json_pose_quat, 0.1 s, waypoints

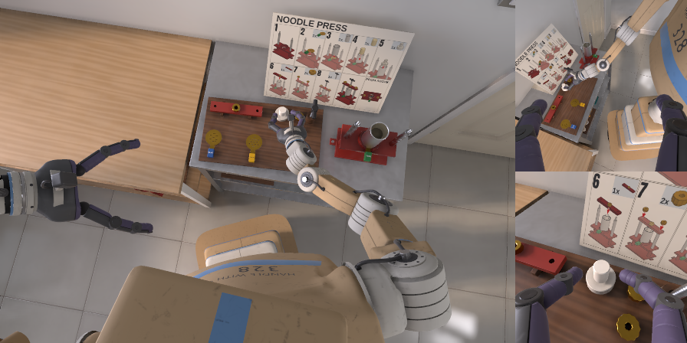R 524 -264 857, 82 -6 -57, -7 -100 0, 44, tips 0 -30 146, 0 30 146. L 289 98 1364, -3 -77 -64, -100 5 -1, 126, tips 0 75 146, 0 -74 147. Base. Camera 155 -79 1921, 19 -4 -98, -25 -97 0
{"right": {"position": [0.524, -0.264, 0.857], "rotation": [0.016, 0.886, -0.033, 0.462], "gripper": 0.044, "thumb": [0.000, -0.030, 0.146], "index": [0.000, 0.030, 0.146]}, "left": {"position": [0.289, 0.098, 1.364], "rotation": [0.303, 0.623, -0.657, 0.297], "gripper": 0.126, "thumb": [0.000, 0.075, 0.146], "index": [0.000, -0.074, 0.147]}, "base": [0.000, 0.000, 0.000]}

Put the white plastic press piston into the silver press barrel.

{"right": {"position": [0.540, -0.265, 0.840], "rotation": [0.017, 0.887, -0.035, 0.461], "thumb": [0.000, -0.031, 0.147], "index": [0.000, 0.030, 0.147]}, "base": [0.000, 0.000, -0.001]}
